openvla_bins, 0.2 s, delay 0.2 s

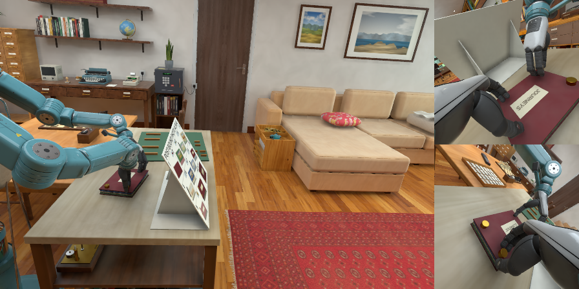R -350 161 1053, -5 94 35, -25 -35 90, 26, tips 15 26 124, 24 67 125, 7 67 125. L -371 105 1196, -10 99 2, -95 -10 28, 59, tips 18 -9 124, 21 -83 125, 5 -84 125. Base. Camera 1388, 6 -93 -36

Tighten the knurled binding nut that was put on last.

128 128 128 133 55 100 68 128 128 128 128 128 128 128 128 128 128 128 128 128 128 128 156 128 128 128 128 128 128 128 128 128 128 128 128
